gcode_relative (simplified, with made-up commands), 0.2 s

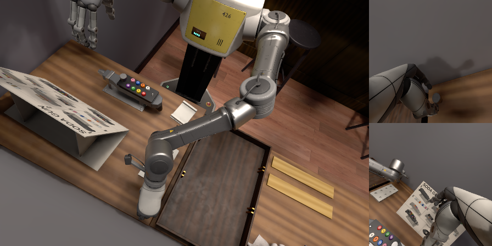R 514 -258 374, 0 0 -100, 100 0 0, 104, tips 9 -10 133, 25 112 135, 7 113 135, -11 113 131. L 859 34 54, 0 0 -100, -97 -26 0, 24, tips 14 -23 134, 16 -79 136, 7 -47 80, -11 -43 71. Base. Camera 882 40 766, -46 1 -89, -34 92 19

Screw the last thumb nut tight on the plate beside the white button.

T2 G91 G1 X1.1 Y-0.1 Z-15.9 A0.0 B0.0 C0.0 S23.8
